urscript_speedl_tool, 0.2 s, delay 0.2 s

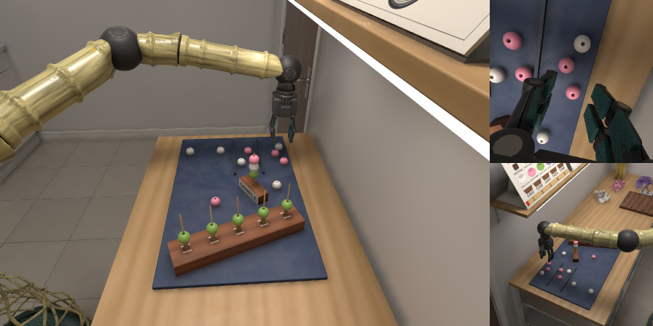R 131 528 883, 0 100 -1, 100 0 -2, 49. Base. Camera 647, 0 59 80, 100 0 0

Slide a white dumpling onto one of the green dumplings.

speedl(in_tool([0.098, -0.004, 0.075, 0.00, -0.01, 0.11]), a=5)
rq_move(150)
set_base([0.000, 0.000, 0.00])
